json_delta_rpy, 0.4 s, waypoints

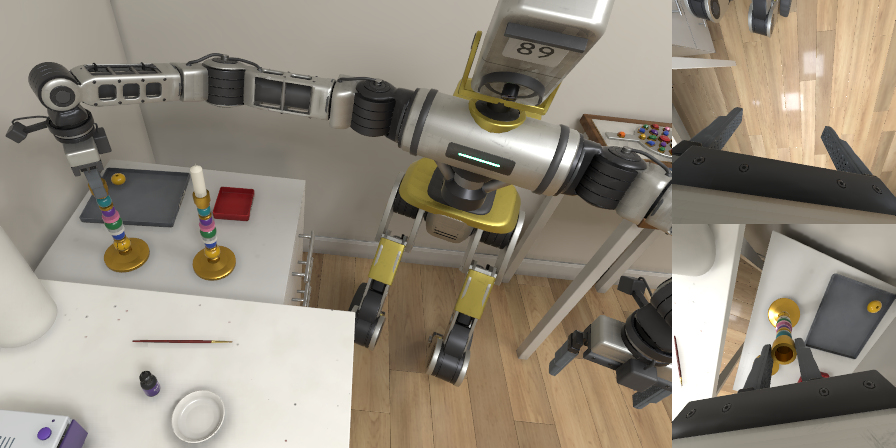R 368 -657 218, 0 0 -100, -62 -79 0, 31. L 373 265 218, 0 0 -100, 0 100 0, 110. Base. Camera 789 -37 819, -65 -21 -73, -38 92 8

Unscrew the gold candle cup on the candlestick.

{"right": {"position": {"x": 0.1, "y": 0.1, "z": 2.0}, "rotation": {"roll": -0.3, "pitch": 0.4, "yaw": -13.1}, "grip": 0.38}, "left": {"position": {"x": 0.2, "y": 0.8, "z": 0.1}}}
